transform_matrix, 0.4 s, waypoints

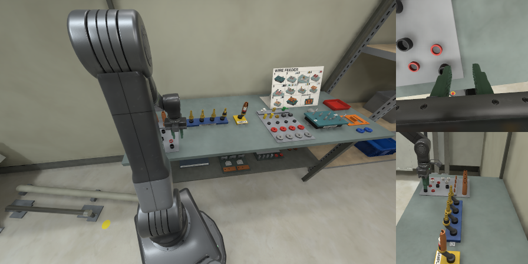R 412 -196 70, 0 -1 -100, -43 -90 1, 34. Base. Camera -98 -41 620, 62 -35 -70, -49 -87 0
matrix: 0.902 -0.431 -0.002 0.412 -0.431 -0.902 -0.009 -0.196 0.002 0.009 -1.000 0.070; gripper: 0.034
base: 0.000 0.000 0.000

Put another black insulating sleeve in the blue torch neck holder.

matrix: 0.928 -0.372 0.001 0.409 -0.372 -0.928 -0.006 -0.148 0.003 0.005 -1.000 0.039
